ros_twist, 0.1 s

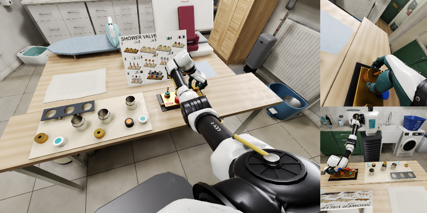R 512 -537 62, 0 0 -100, -50 -87 0, 44, tips 15 18 124, 24 77 125, 6 77 125, -9 42 56, -22 42 51. Base. Camera 82 -42 630, 54 -32 -78, -48 -88 2

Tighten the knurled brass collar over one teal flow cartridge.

twist: {linear: {x: 0.000, y: 0.000, z: 0.000}, angular: {x: 0.01, y: 0.00, z: 1.43}}
gripper: {position: 0.054}
thumb: {thumb_x: 0.000, thumb_y: 0.000, thumb_z: 0.000}
index: {index_x: 0.000, index_y: 0.000, index_z: 0.000}
middle: {middle_x: 0.000, middle_y: 0.000, middle_z: 0.000}
ring: {ring_x: 0.000, ring_y: -0.002, ring_z: 0.026}
little: {little_x: 0.005, little_y: -0.006, little_z: 0.021}
cmd_vel: {linear: {x: 0.000, y: 0.000}, angular: {z: 0.00}}
